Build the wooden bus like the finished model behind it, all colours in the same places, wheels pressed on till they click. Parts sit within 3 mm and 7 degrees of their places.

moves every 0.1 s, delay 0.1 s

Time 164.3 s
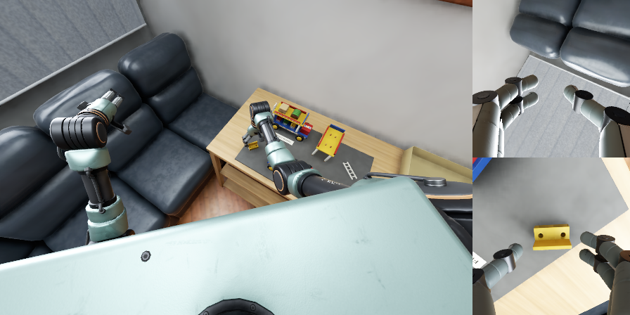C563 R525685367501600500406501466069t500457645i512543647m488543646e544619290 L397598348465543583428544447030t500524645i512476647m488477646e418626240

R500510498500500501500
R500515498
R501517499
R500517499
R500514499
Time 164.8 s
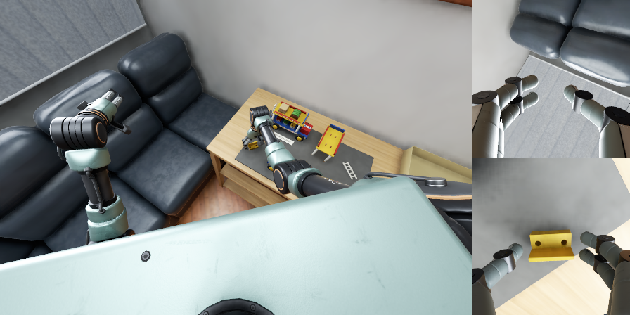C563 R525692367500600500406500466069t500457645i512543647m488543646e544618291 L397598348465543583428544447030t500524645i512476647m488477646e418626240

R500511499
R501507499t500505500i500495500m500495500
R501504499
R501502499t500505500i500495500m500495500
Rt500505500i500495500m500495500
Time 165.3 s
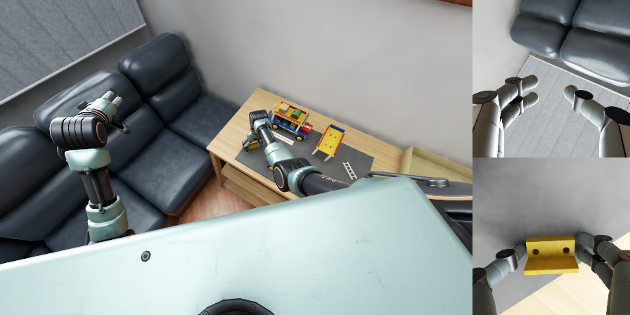C563 R525697367500600500406500466061t500460645i512539647m488539647e544617292 L397598348465543583428544447030t500524646i512476647m488477646e418626240

Rt500505500i500495500m500495500
Rt500505500i500495500m500495500
Rt500505500i500495500m500495500
Rt500499500i500495500m500501500
Rt500506499i500495499m500495499
Rt500523494i500483496m500483496
Rt500537486i500473492m500471492
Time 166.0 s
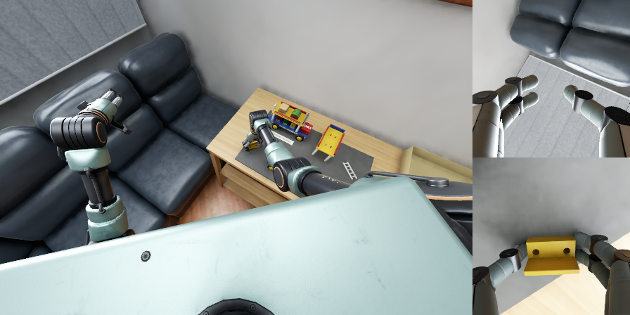C563 R525697367500600500406500466052t500465645i512534647m488534646e544617292 L397598348465543583428544447030t500524645i512476647m488477646e418626240

R501496499t500540482i500469490m500468490
R501489499500501500500t500540483i500468490m500467490
R504480496500507500500t500539483i500467490
R509471492500517501500m500466489
R515468488500528501500
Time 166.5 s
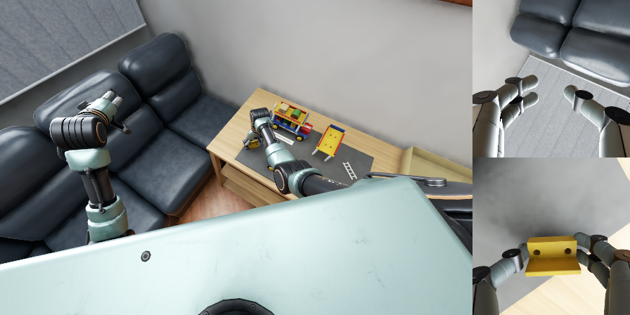C563 R527690366499600500403500477049t500468645i512534646m488534646e546620288 L397598348465543583428544447030t500524645i512476647m488477646e418626240

R521469485500537501500
R524473482500542501500
R525476481500544501500
R525479480500544501500
R526480480500545501500
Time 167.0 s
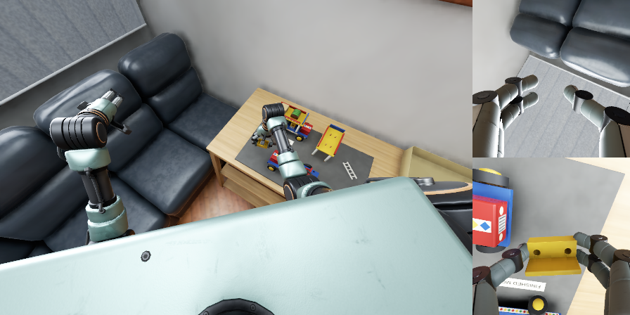C563 R537678358498600502408498539049t500468645i512534646m488534646e553625280 L396598348465543583428544447030t500524645i512476647m488477646e418626240

R527482480499545501500
R527484480499545501500
R528486479500545501500
R528487478500544501500
R529489478499545501500
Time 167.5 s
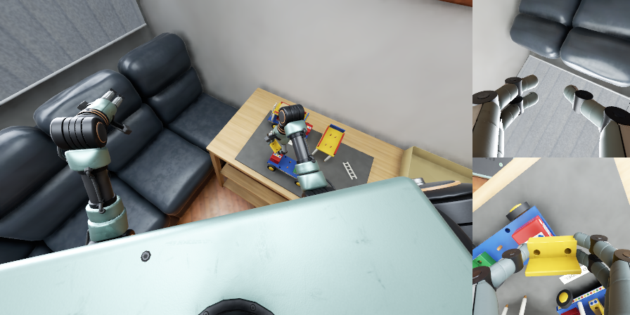C563 R551670348498600503463496593049t500468645i512534646m488534646e567628271 L396598348465543583428544447030t500524645i512476647m488477646e418626240

R529492478499544501500
R529497478499543501500
R530504478499542501500
R526514480498536501500
R519526485498527500500
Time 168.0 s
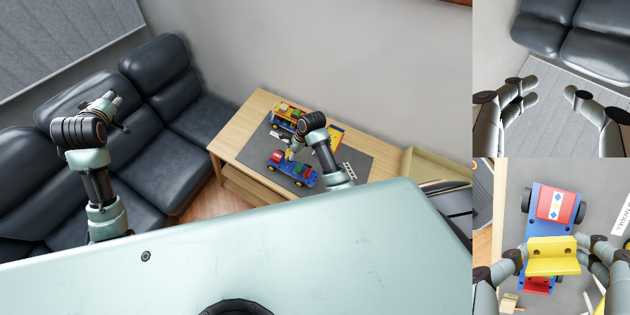C563 R565669337499600503536498593049t500468645i512534646m488534646e587625262 L396598348465543583428544447030t500524645i512476647m488477646e418626240

R510529491499516500500
R504524496500507500500
R501515498
R500506499
hold
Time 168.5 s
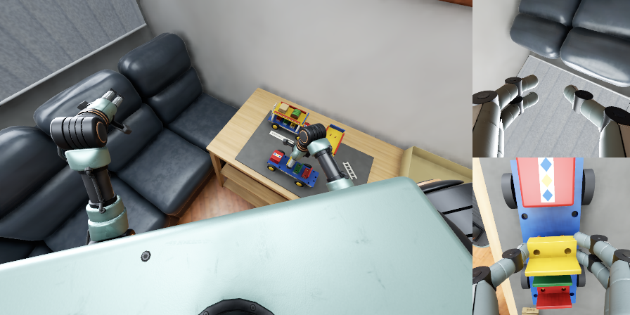C563 R569680334499600501554500584049t500468645i512534646m488534646e591624257 L396598348465543583428544447030t500524645i512476647m488477646e418626240

hold
R499501499
R499504499
R499507499500501499500
R499508499
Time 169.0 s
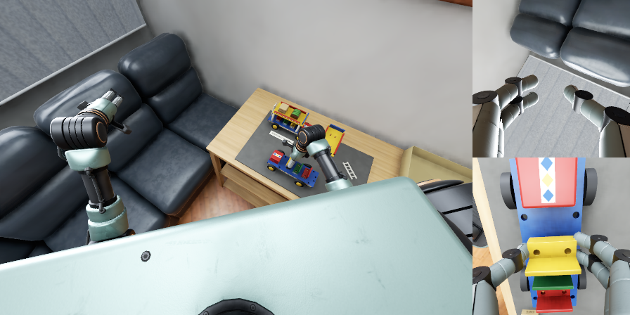C563 R569682334499600502554499584049t500468645i512534646m488534646e590624256 L396598348465543583428544447030t500524645i512476647m488477646e418626240

R499508499
R499508499
R500506499
R500504499
R500503499
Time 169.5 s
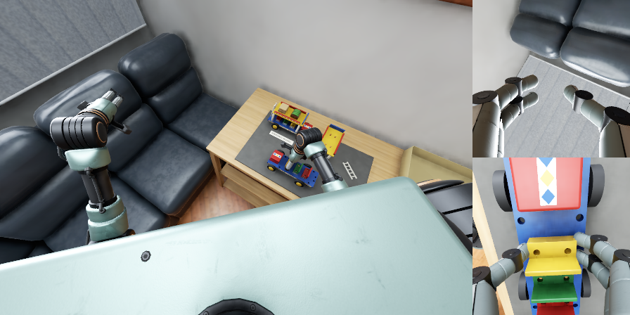C563 R569686334500600501554499584049t500468645i512534646m488534646e588626256 L396598348465543583428544447030t500524645i512476647m488477646e418626240

hold
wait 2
Rt500521494i500483496m500482496
Rt500500499i500499500m500499500
Rt500499500i500501500m500501500
Rt500498500i500503500m500503500
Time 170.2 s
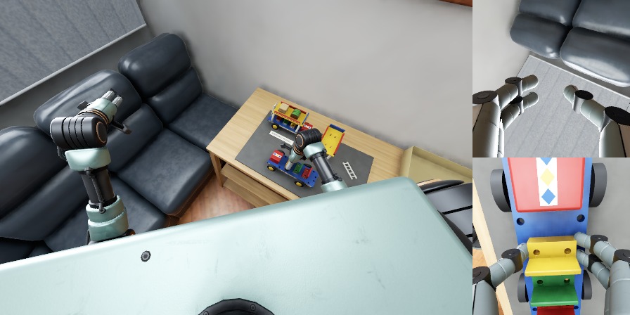C563 R569687334500600501554499584052t500466645i512535646m488535646e587626256 L396598348465543583428544447030t500524645i512476647m488477646e418626240

Rt500498500i500504500m500504500
Rt500494500i500506500m500506500
Ri500504500m500504500
Rt500496501i500502500m500502500
hold
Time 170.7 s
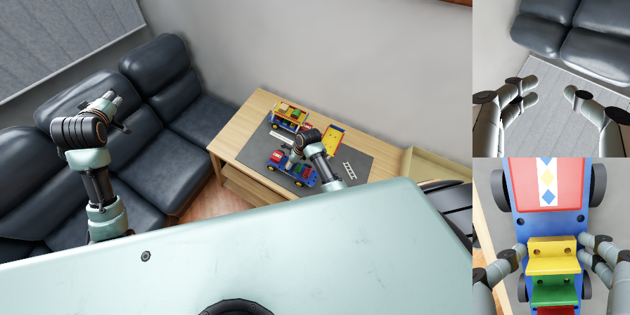C563 R569687334500600501554499584063t500460645i512540646m488540646e587626256 L396598348465543583428544447030t500524645i512476647m488477646e418626240

hold
R500496499
R500489499
R504477501500502500500t500491500i500508500m500508500
R511465505500506500500t500483500i500516500m500517500
R521460511499514499500t500480500i500520500m500520500
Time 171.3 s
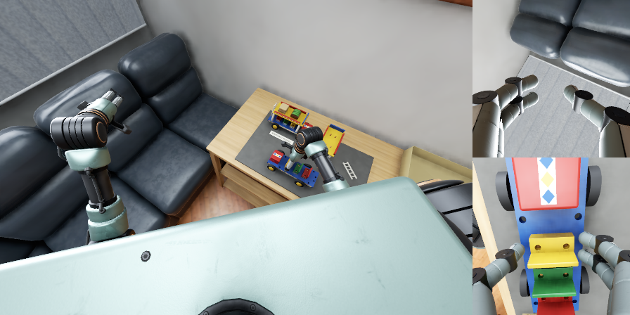C563 R569682334500600502555499583067t500457646i512542647m488542646e590625256 L396598348465543583428544447030t500524645i512476647m488477646e418626240

R533463518498523498500
R542470524498530498500
R547478526499534498500
R548485525500535498500
R548488525500537498500
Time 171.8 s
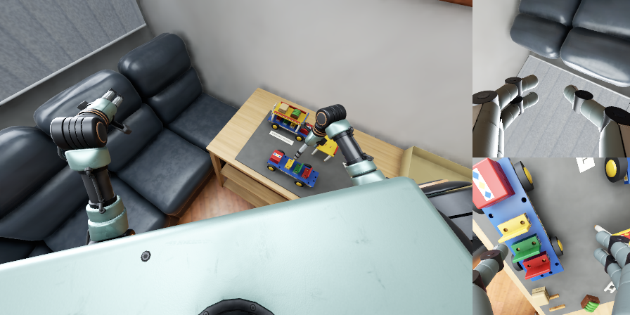C563 R586666344502600499584499554106t500438646i512561647m488561647e605614268 L396598348465543583427544447030t500524645i512476647m488477646e418626240

R547492525501537499500
R547494526502538499500
R547497525502538500500
R547500525502539500500
R544503523502537501500
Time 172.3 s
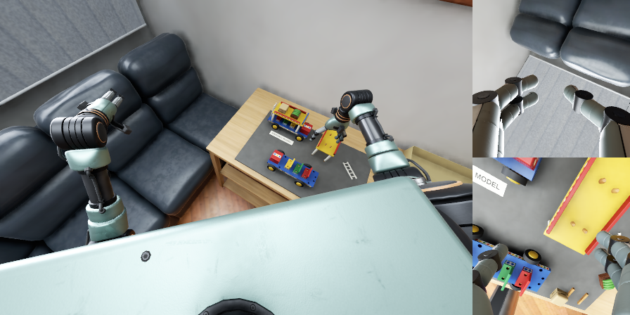C563 R611663358502600498600498491107t500437646i512562647m488561646e610604279 L396598348465543583427544447030t500524645i512476647m488477646e418626240

R537507519503532501500
R527509514502524500500
R515511507501513500500
R506509503501506500500
hold
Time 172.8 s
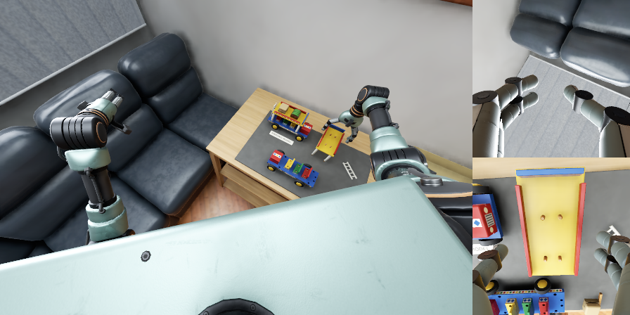C563 R628667367499600500583501444107t500437646i512562647m488561646e606599291 L396598348465543583427544447030t500524645i512476647m488477646e418626240

hold
hold
hold
hold
R499499498
R498499498
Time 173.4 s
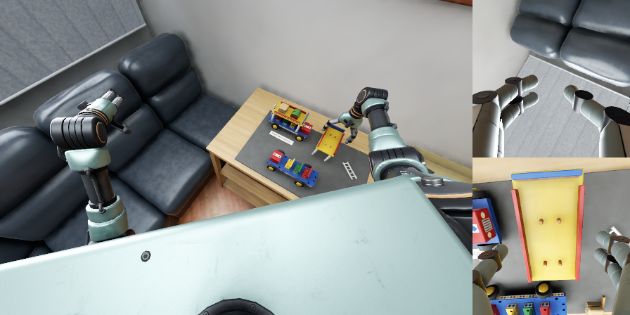C563 R628668367499600500582501443107t500437646i512562647m488561646e606600291 L396598348465543583427544447030t500524645i512476647m488477646e418626240

hold
hold
hold
R499504498
R499510498500500499500
R499516498
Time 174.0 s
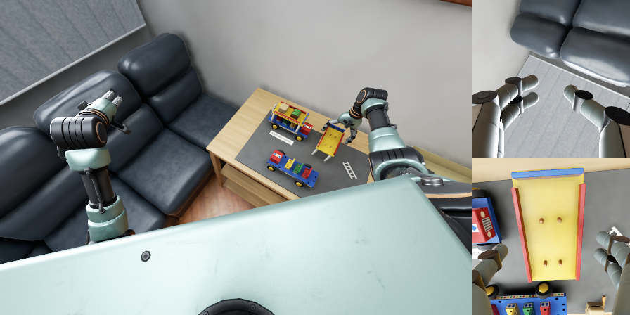C563 R628669367499600500582501443107t500437646i512562647m488561646e606600291 L396598348465543583428544447030t500524645i512476647m488477646e418626240

R499518499
R499516499
R500512499t500506500i500496500m500495500
R500508499i500495500
R499505498i500495500m500495500
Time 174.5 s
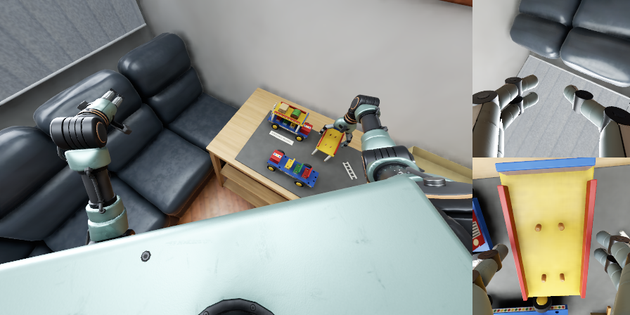C563 R628677367500600500582500443105t500439646i512561647m488561646e602601293 L396598348465543583428544447030t500524645i512476647m488477646e418626240

Ri500495500m500495500
Ri500495500m500494500
Rt500501500i500495500m500494500
Rt500503500i500495500m500494500
Rt500499500i500495500m500499500
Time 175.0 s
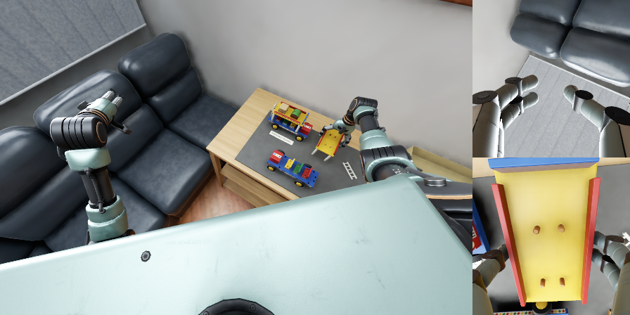C563 R628679367500600500582500443093t500443646i512553647m488553646e602601293 L396598348465543583428544447030t500524645i512476647m488477646e418626240

Rt500501500i500499500m500499500
Rt500517500i500488500m500487500
Rt500535497i500476499m500474499
Rt500546492i500465496m500465496
R500493498500498500500
R500487496500495500500t500547490i500464494m500463494
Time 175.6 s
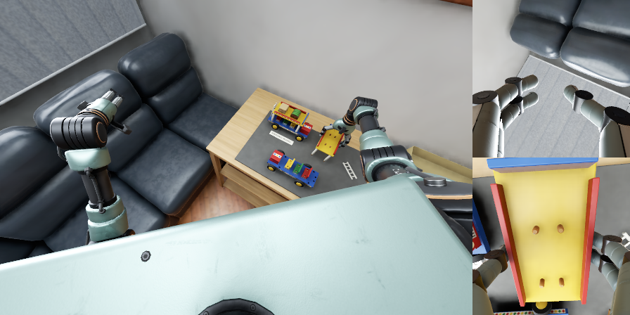C563 R628679367500600500582500443087t500446645i512550647m488550646e602601293 L396598348465543583428544447030t500524645i512476647m488477646e418626240

R500481490501486499500
R498478483501476498500
R492476476501466498500
R483478472500461498500
R474482470499460499500
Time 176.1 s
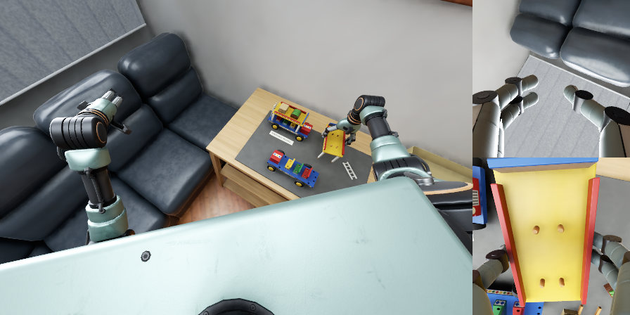C563 R627671361502600502596498472087t500446645i512550646m488550646e610602282 L396598348465543583427544447030t500524645i512476647m488477646e418626240

R467484469499461499500
R461486470499463500500
R457489470499466501500
R453491471498468501500
R451492472498470501500
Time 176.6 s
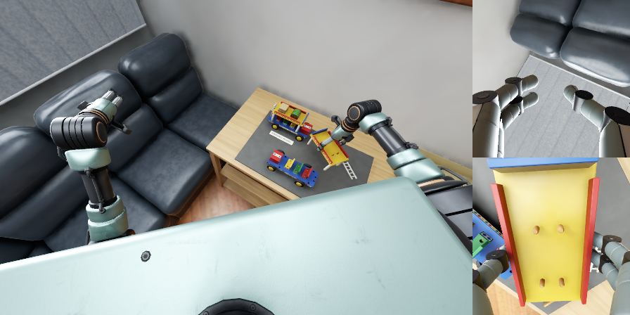C563 R610664346503600502592496538087t500446645i512550646m488550646e621597266 L396598348465543583428544447030t500524645i512476647m488477646e418626240

R450493473499472502500
R450495474499474502500
R453499476499477502500
R461502481499482501500
R474506487499488501500
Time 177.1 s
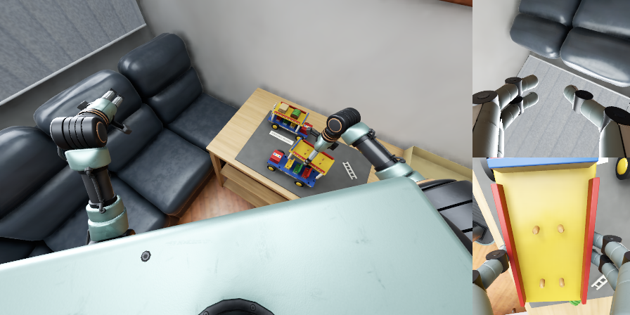C563 R585661333500600501564499577087t500446645i512550646m488550646e618604259 L396598348465543583428544447030t500524645i512476647m488477646e418626240

R486508493499494501500
R495506497
R499502498
R500499499500500500500
hold
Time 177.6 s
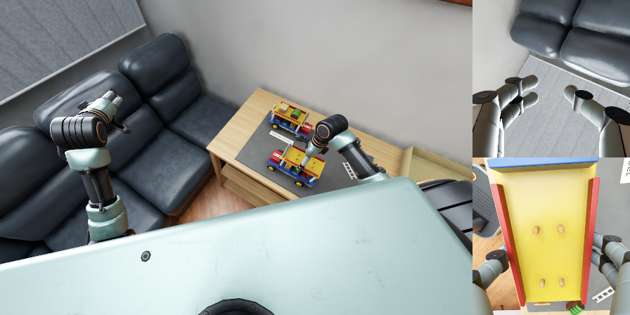C563 R578665329499600500554500584087t500446645i512550646m488550646e611611257 L396598348465543583428544447030t500524645i512476647m488477646e418626240

hold
R500501499
R500504499501500499500
R500507498
R499508498
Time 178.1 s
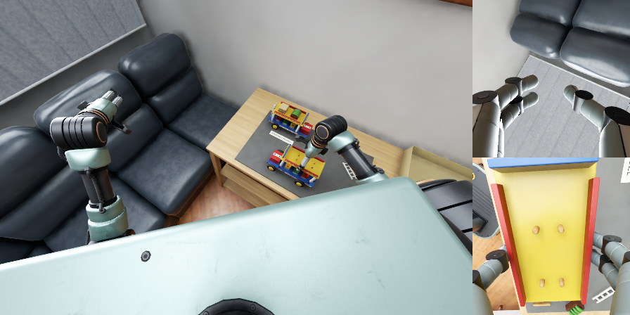C563 R578666329500600500554500584087t500446645i512550646m488550646e610612256 L396598348465543583428544447030t500524645i512476647m488477646e418626240

R500508499501500500500
R500508499
R500507499
R500505499
R500502499
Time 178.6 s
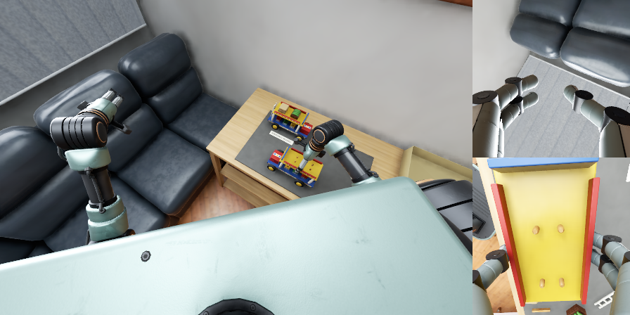C563 R578671329500600501554499584087t500446645i512550646m488550646e608614255 L396598348465543583428544447030t500524646i512476647m488477646e418626240

R500501499
hold
hold
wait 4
R500500500
hold
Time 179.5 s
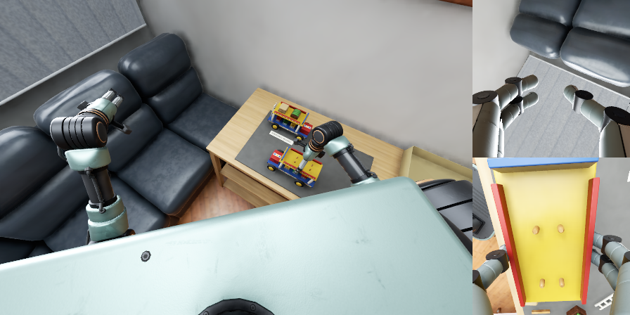C563 R578671329500600501554499584087t500446645i512550646m488550646e607615254 L396598348465543583428544447030t500524645i512476647m488477646e418626240

R500499499
hold
Rt500536496i500472497m500472497
Rt500512500i500490500m500490500
R500500499t500499500i500501500m500501500
Rt500498500i500502500m500502500
Rt500498500i500503500m500503500
